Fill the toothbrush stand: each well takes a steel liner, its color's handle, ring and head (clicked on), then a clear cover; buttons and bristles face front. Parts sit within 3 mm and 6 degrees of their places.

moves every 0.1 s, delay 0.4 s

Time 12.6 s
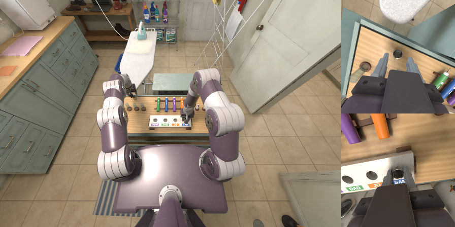C560 R530703354500600499600500501031e534579333 L417695411495598520597500523052e434603342 E500560

R500499499
hold
hold
L500507501
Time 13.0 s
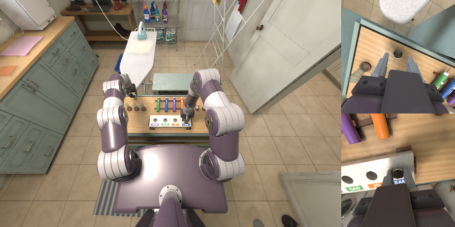C560 R530703354500600500600500501031e534579333 L417695411495598520597500523052e434603342 E500560

R501499499500500500521 L499515503
L499518502
L500516501500500500475
L501510499
L501503499
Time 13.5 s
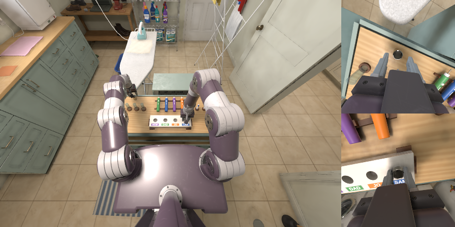C560 R530703354500600500600500501032e534579333 L417697412496598520597500523052e434605342 E500560

hold
hold
hold
hold
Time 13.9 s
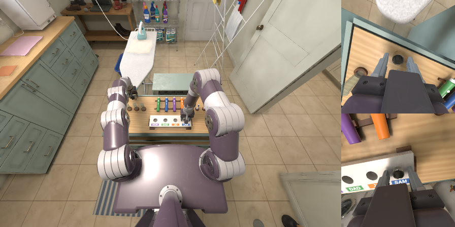C560 R530703354500600499600500501052e534579333 L417703413496598520597500523052e434613342 E500560

hold
L500498498500500500495
hold
hold
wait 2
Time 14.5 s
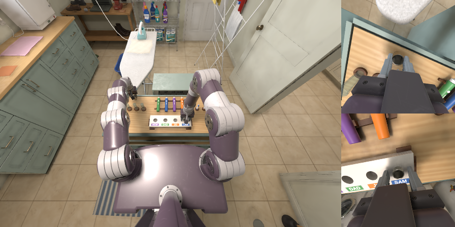C560 R530703354500600499600500501052e534579333 L417704413496598520597500523031e434614342 E500560

hold
L502498498
R501500498
hold
R501499499
hold
R501498499 L501497499
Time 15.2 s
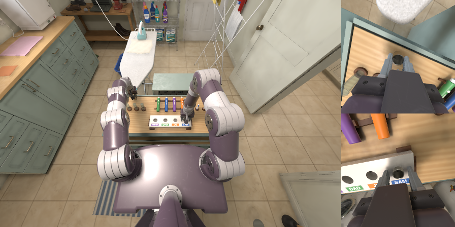C560 R530703354500600499600500501052e534579333 L417704413496598520597499523031e434613342 E500560

R501492499 L501490498
R503484500 L503482496
R516478503 L509471489500501500500
R531477507 L516463481500502501500
R543485509 L524463473500504500500
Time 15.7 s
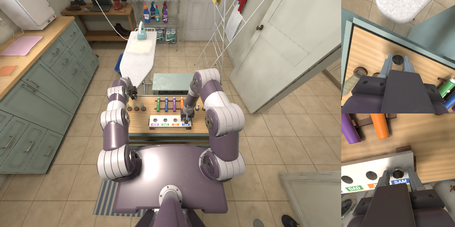C560 R530703354500600499600500501052e534579333 L417703413496598520597499523031e434613342 E500560

R549494511 L530469466499506500500
R551498513 L532474463498507500500
R552498513 L532477463498508500500
R552498512501500499500 L533484461498509499500
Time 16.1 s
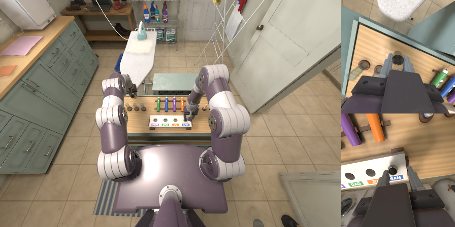C560 R535696355500600500600500501052e540572330 L420694410496598521597500522031e437596341 E500560

R551498512 L534492459499509499500
R551497513 L535497459499510500500
R551497513 L536500459499510500500
R551498512 L535502459499510499500
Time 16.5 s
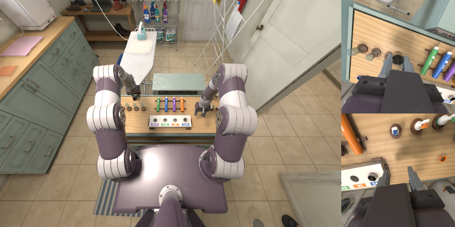C560 R558693361499600499600501501052e555573332 L434680394497598522599501512031e443575334 E500560

R551499512 L535502459499510499500
R549500512 L535505459500509500500
R544502511 L532511461500507500500
R529508507e511512502 L525520469499505499500e517512495
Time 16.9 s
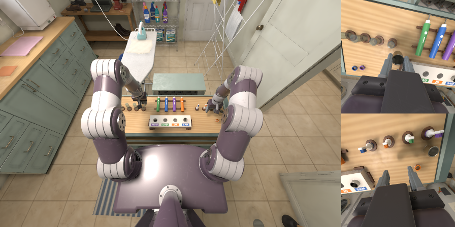C560 R581692367499600500600501501052e569576332 L449679377500598521600501497031e451565326 E500560

R513512503e506508505 L518527479e513523495
R503509501e503506505 L510524489e507524495
Re501503503 L503517494500501500500e503518496
L500509497
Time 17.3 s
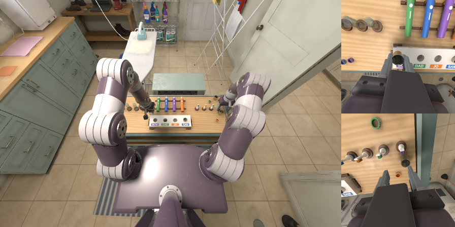C560 R601692373499600500600501501052e580583332 L464682360503598522599501485031e459561322 E500560

hold
R500499499
hold
hold
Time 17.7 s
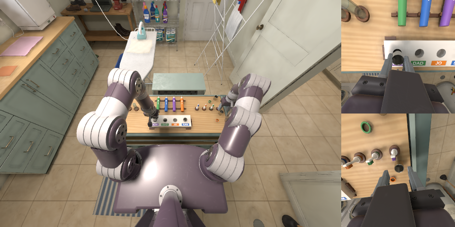C560 R605695374500600500600500501052e583586333 L469692354503598520598500482031e463570320 E500560

hold
R498498499
L497500499
R498498499
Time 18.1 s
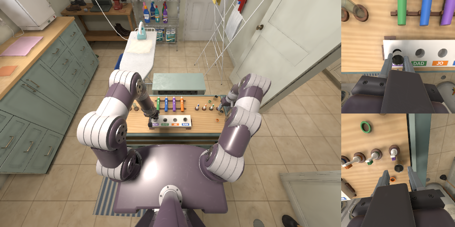C560 R605695374500600500600500501052e583586333 L469692354503598521598501482031e463571320 E500560

hold
hold
hold
L500501500
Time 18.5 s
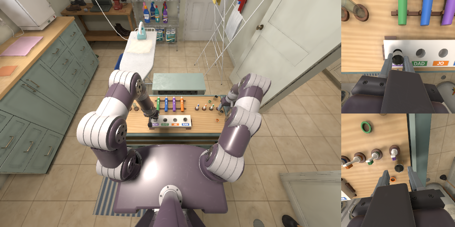C560 R605695374500600500600500501052e583586333 L468693354503598520598501482031e463571320 E500560

R499499499 L500503501
L499504501500499499500
L499504500
L499504499
L499504499
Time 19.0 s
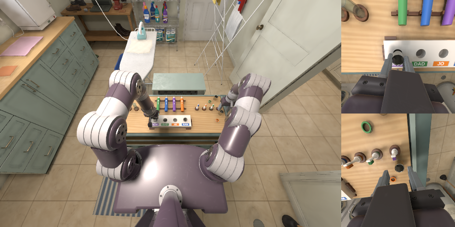C560 R605695374500600500600500501052e583586333 L469693354503598520598501482031e463571320 E500560

L499504499
L499504499
L499505499
L499505499
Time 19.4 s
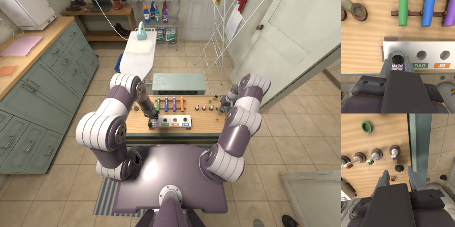C560 R605695374500600500600500501052e583586333 L469695355504598520598500483031e462574320 E500560

L499504499
L499504498
L499505499
L499505499
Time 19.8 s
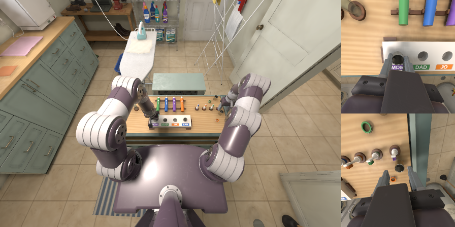C560 R605695374500600500600500501052e583586333 L469698355504598520598500483031e462576320 E500560

L500504499
L500504498
hold
L499499499
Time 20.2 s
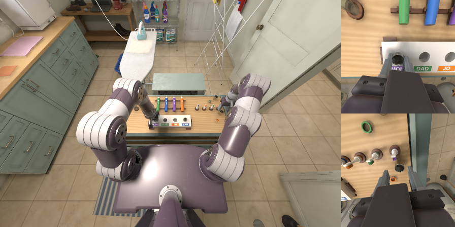C560 R605695374500600500600500501052e583586333 L469700355504598520598500483031e462579320 E500560

hold
hold
hold
hold
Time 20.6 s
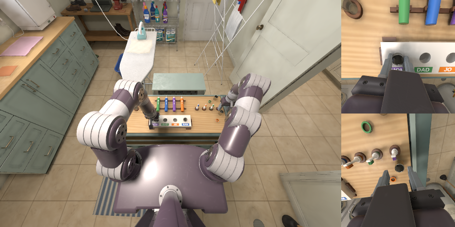C560 R605695374500600500600500501052e583586333 L469702355504598521598500483031e462580320 E500560

hold
R500502498
R501507497
R502514497
R502519497 L499499499501500500521
R500517497
R499511499500500500475 L499500499500500500500
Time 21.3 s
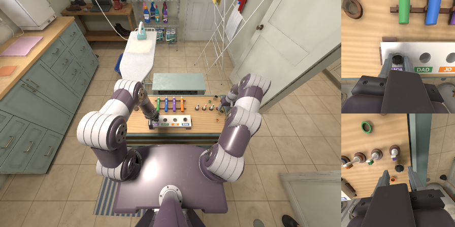C560 R605696374500600500600500501052e583586333 L469701355504598520598500483031e462580320 E500560

R499504499
R499501499
hold
hold
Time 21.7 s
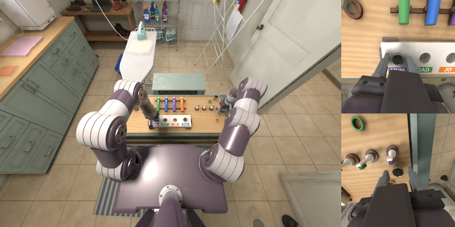C560 R606702373500600500600500501052e584592334 L469701355504598521598500483048e462580319 E500560

R499500499501500500495
hold
R499500499500500500500 L499499499
hold
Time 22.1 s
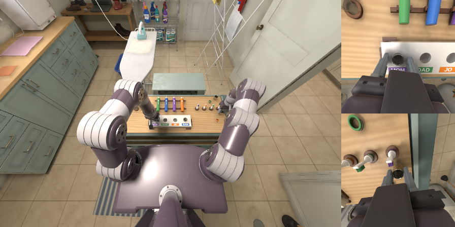C560 R606705373500600500600500501031e584594335 L469702355504598521598500483052e462580320 E500560

hold
R499492499 L500492499
R496482499 L498484499
R487470497 L492473499499500500500
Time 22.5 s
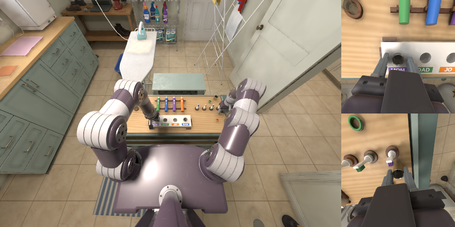C560 R606705373500600500600500501031e584593335 L469702355504598521598500483052e462580320 E500560

R475463494 L483465500499499500500
R462470491 L470467500497498500500
R452482489 L461472501496497500500
R448492489 L456476502495495500500
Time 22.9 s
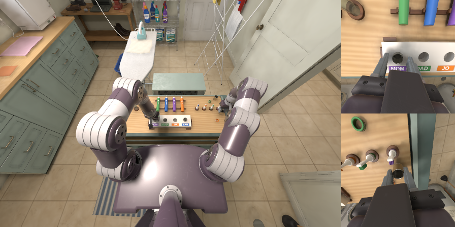C560 R605701373500600500600500501031e583590334 L468698355504598521598500483052e462577319 E500560

R447497489 L455478501494495500500
R447498489 L455477501493495501500
R446498488 L455477501493494502500
R446498488 L455477501494494502500
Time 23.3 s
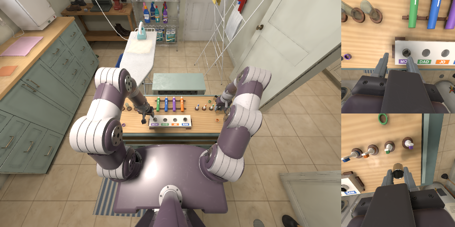C560 R590690370501600501600499501031e574575333 L457684356503598518599499485052e454564317 E500560

R447498488 L455478501494495501500
R447499488 L457484501494496501500
R446498489 L461492501496497502500
R447499489 L474502501498498502500
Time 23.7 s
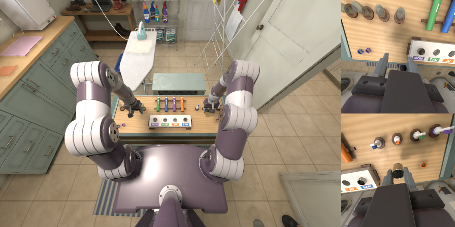C560 R571689366501600500600499501031e560570333 L441675356503599510600498492052e444558314 E500560

R447499489 L488509500
R447499488 L496507499
R449500488 L499502499
R454503489
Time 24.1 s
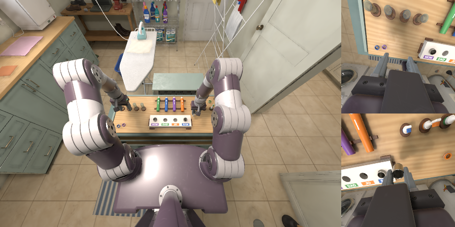C560 R547688361501600500600499501031e545567332 L422667357501600502600499499052e435557314 E500560

R461506491
R476511494
R489513497
R497509499
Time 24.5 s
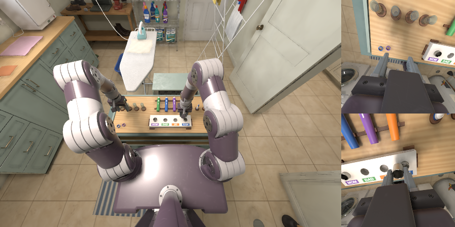C560 R524688357501600501600499501031e529567329 L417670357500600500600500500052e434560315 E500560

hold
hold
hold
hold
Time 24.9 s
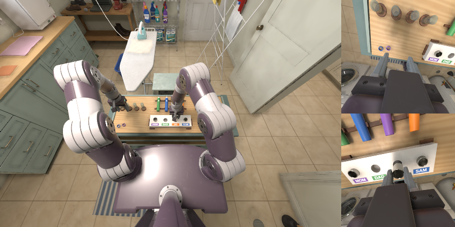C560 R510693354500600500600500501031e521571329 L417670357500600500600500500052e434560316 E500560

hold
L502498499
R502500499 L503498499
L503498499
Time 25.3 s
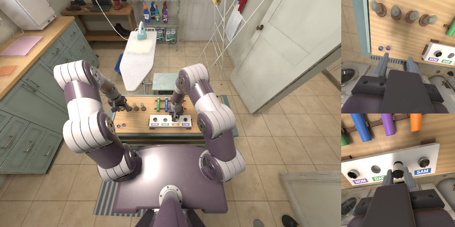C560 R510694354500600500600500501031e520572329 L417670357500600501600500500052e434560316 E500560

R502499499
L501499499
hold
R501500499
R501502499
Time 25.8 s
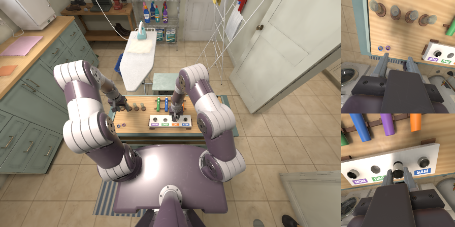C560 R510694354500600500600500501031e520572329 L418670357500600500600500500052e434559315 E500560

R501504500
R501504500
R501504499
R501504499
R501505499
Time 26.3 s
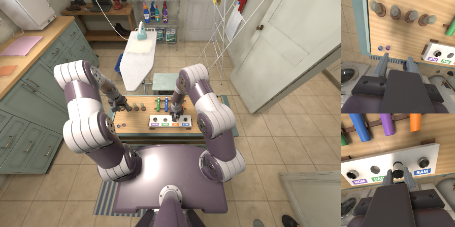C560 R510694354500600500600500501031e520573329 L418670357500600500600500500052e434559315 E500560

R501505499
R501504499
R501504499
R501504499
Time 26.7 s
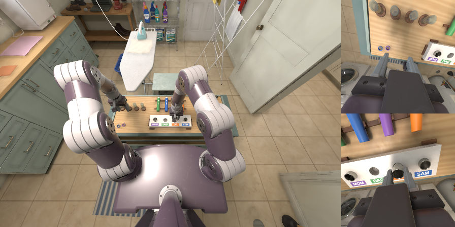C560 R510697354500600500600500501031e520575330 L418670357500600500600500500052e434559315 E500560

R501504499
R501504499
R501505499
R501505499
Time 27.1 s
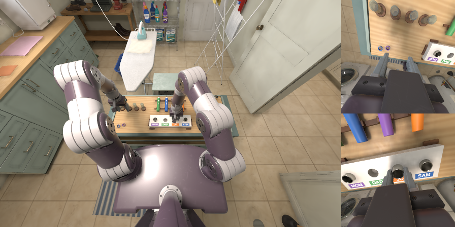C560 R510699354500600500600500501031e520577331 L418670357500600500600500500052e434559315 E500560

R501504499
R501503499
hold
hold
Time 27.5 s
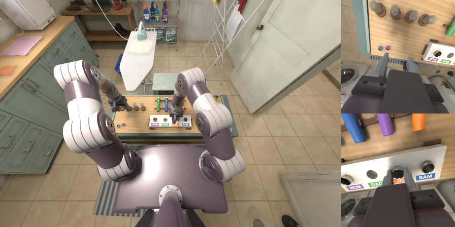C560 R510702354500600500600500501031e519579332 L418670357500600500600500500052e434559315 E500560

hold
R501499500
hold
hold
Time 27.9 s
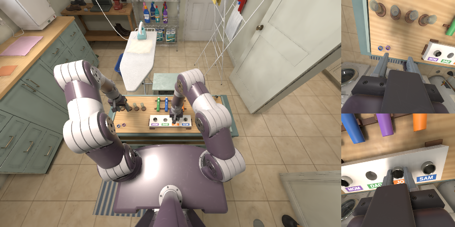C560 R510703355500600501600500501031e519580333 L418670357500600501600500500052e434560316 E500560

hold
R501500499500500500521
hold
hold
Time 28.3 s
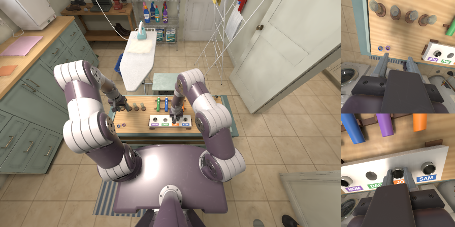C560 R510703354500600500600500501031e519580332 L418670357500600500600500500052e434560316 E500560

hold
R501497499
R501491498
R503482500
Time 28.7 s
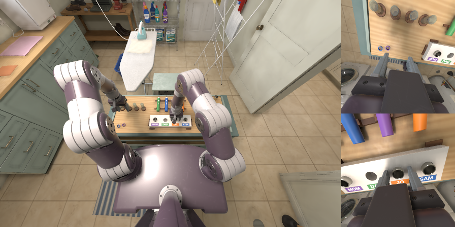C560 R510703354500600500600500501052e519580332 L418670357500600500600500500052e434559315 E500560

R511472505500501500500
R522468512501502500500
R534477519502503499500
R543489524502504498500
R546496527503504498500
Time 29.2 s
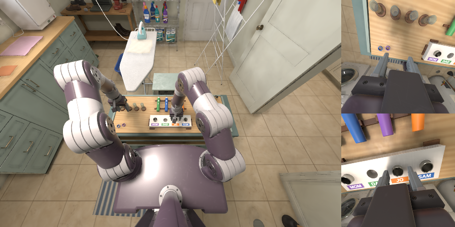C560 R511699354500600500600500501052e520576331 L418670357500600500600500500052e434559315 E500560

R546499527504505499500
R546499527504506498500
R546499527504506498500
R546500527505506498500
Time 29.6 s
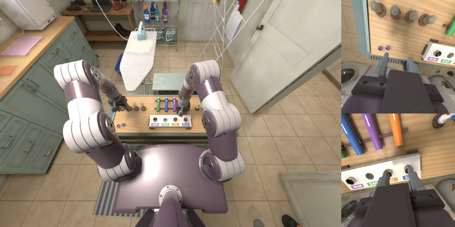C560 R524689363501600503600499497052e531569331 L418670357500600501600500500052e434559316 E500560

R546499527506506498500
R546499527506506498500
R546499528505507499500
R547499528505506499500
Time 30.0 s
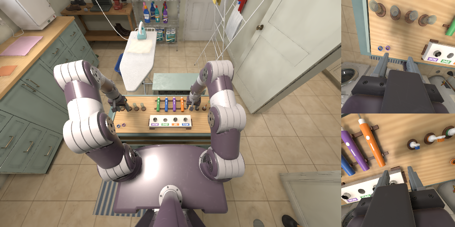C560 R544689375503600508599498488052e544572335 L418670357500600501600500500052e434559315 E500560

R546499527506506498500
R546500527506506498500
R546499527505506499500
R546499527504505499500
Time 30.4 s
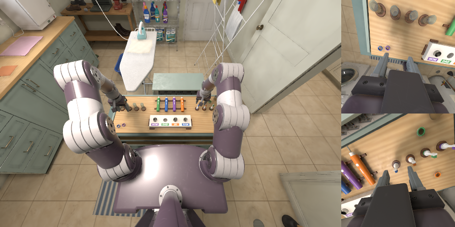C560 R563689387505599514598498479052e555576337 L418670357500600501600500500052e434559315 E500560

R545501526504504499500
R542504524504504499500
R536508520504503499500
R522512512
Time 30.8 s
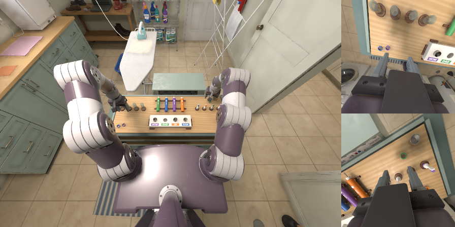C560 R583689399508598521595499470052e566584339 L418670357500600501600500500052e434559315 E500560

R509513505
R502508501
hold
hold
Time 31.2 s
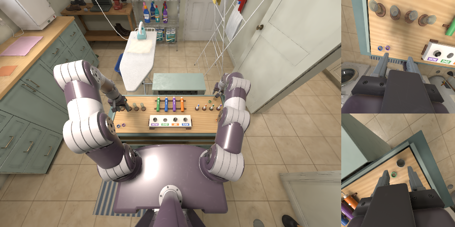C560 R599690409509597524594500465052e574599340 L418670357500600501600500500052e433559315 E500560

hold
hold
hold
R499499498
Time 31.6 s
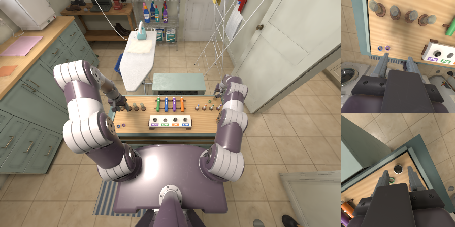C560 R603694412510596525593500464052e575605341 L418670357500600501600500500052e433559315 E500560

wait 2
R500502499
R500507499
R500515499
R500519500
